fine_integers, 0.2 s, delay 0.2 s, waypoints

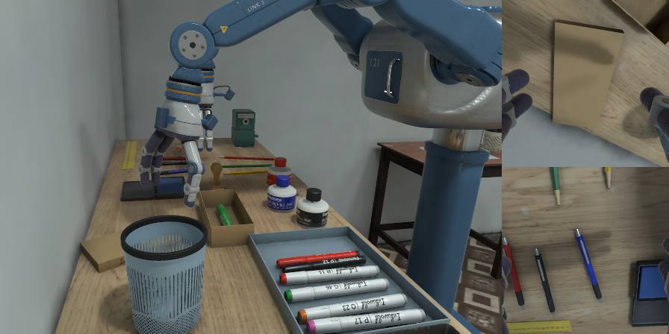R 623 -98 95, 1 -1 -100, 3 100 -1, 126, tips 0 -75 146, 12 74 147, -12 74 147. L 724 263 97, 17 7 -98, -53 85 -3, 95, tips 0 57 145, 12 -56 147, -12 -55 147. Camera 749 893 330, -25 -92 -30, -97 25 4
62254,-9813,9507,397,31355,-210,12610,0,-7490,14558,1152,7367,14672,-1152,7367,14672,72444,26310,9695,-8176,28448,256,9534,0,5706,14534,1152,-5552,14670,-1151,-5525,14682

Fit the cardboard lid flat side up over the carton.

62332,-9808,9494,356,31354,-179,12610,0,-7487,14560,1152,7360,14675,-1151,7360,14675,73686,26678,9002,-6725,28581,257,9587,0,5639,14502,1152,-5589,14665,-1152,-5561,14678
